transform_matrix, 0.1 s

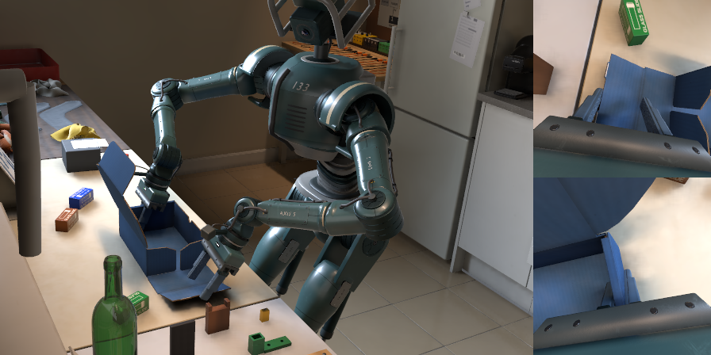R 472 -141 781, 38 -1 -93, -2 -100 1, 9. L 450 217 797, 52 -13 -85, -3 -99 13, 67. Base. Camera 989 1399 1602, -47 -80 -38, -87 48 6
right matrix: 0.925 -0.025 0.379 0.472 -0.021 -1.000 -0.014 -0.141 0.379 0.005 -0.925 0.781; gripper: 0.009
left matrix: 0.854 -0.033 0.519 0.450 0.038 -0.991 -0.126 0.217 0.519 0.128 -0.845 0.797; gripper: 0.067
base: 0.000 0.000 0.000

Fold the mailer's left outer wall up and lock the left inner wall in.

right matrix: 0.913 -0.032 0.407 0.472 -0.027 -0.999 -0.019 -0.142 0.407 0.007 -0.913 0.771; gripper: 0.006
left matrix: 0.844 0.052 0.533 0.451 0.145 -0.980 -0.133 0.209 0.516 0.190 -0.835 0.815; gripper: 0.066
